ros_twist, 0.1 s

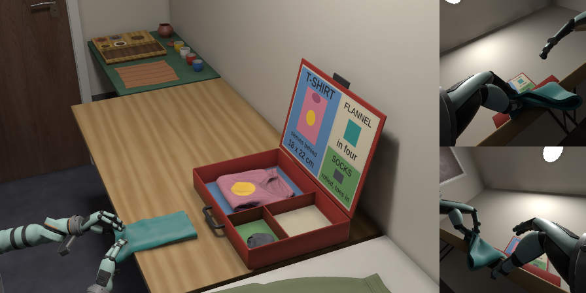R 533 -74 799, 65 71 -26, 27 10 96, 81, tips 13 -9 104, 18 88 104, 4 89 106. L 560 46 801, 82 -42 -39, -37 13 -92, 0, tips 12 -29 105, 18 -41 105, 3 -42 107. Base. Camera 344 -1329 1882, 32 80 -51, 93 -38 -2

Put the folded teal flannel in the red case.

right_twist: {linear: {x: -0.022, y: 0.046, z: -0.086}, angular: {x: -0.10, y: -0.22, z: -0.28}}
right_gripper: {position: 0.081}
right_thumb: {thumb_x: 0.000, thumb_y: 0.000, thumb_z: 0.000}
right_index: {index_x: 0.000, index_y: 0.000, index_z: 0.000}
right_middle: {middle_x: 0.000, middle_y: 0.000, middle_z: 0.000}
left_twist: {linear: {x: 0.000, y: 0.000, z: 0.000}, angular: {x: 0.00, y: 0.00, z: 0.00}}
left_gripper: {position: 0.000}
left_thumb: {thumb_x: 0.000, thumb_y: 0.000, thumb_z: 0.000}
left_index: {index_x: 0.000, index_y: 0.000, index_z: 0.000}
left_middle: {middle_x: 0.000, middle_y: 0.000, middle_z: 0.000}
cmd_vel: {linear: {x: 0.000, y: 0.000}, angular: {z: 0.00}}
